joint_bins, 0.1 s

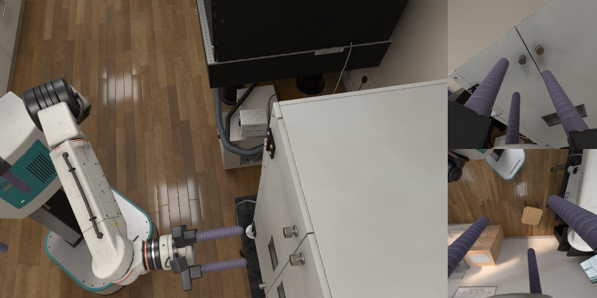R joints 170 10 47 62 90 163 144, 426 -89 1588, 0 0 -100, 0 100 0, 116. L joints 149 -12 22 70 59 84 62, 806 159 1498, 71 71 0, 67 -67 -31, 69. Torso joints 806. Camera 907 -2 2243, -29 37 -88, 80 59 -2

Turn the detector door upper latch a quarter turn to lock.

done
